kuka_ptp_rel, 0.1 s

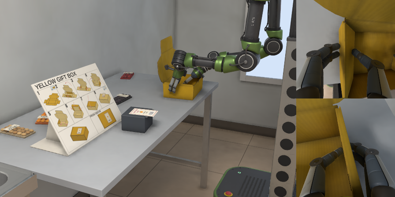R joints -10 -12 91 47 -41 56, 532 -118 24, 72 -7 -69, -3 -100 7, 5, tips 0 -12 142, 12 9 145, -12 10 145. L joints 1 -4 96 52 -77 80, 506 121 56, 31 -17 -94, 3 -98 19, 28, tips 0 23 146, 12 -21 146, -12 -22 146. Torso joints 695. Base. Camera -236 1911 632, 43 -85 -31, -89 -45 0

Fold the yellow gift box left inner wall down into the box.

R: GRIP(0.0)
L: PTP_REL {A1 -0.11, A2 0.11, A3 -0.11, A4 -0.32, A5 0.03, A6 0.04}
L: GRIP(27.7)
L: SET_thumb({thumb_x 0.0, thumb_y 1.9, thumb_z 0.2})
L: SET_index({index_x 0.0, index_y -1.8, index_z 0.1})
L: SET_middle({middle_x 0.0, middle_y -0.9, middle_z 0.1})
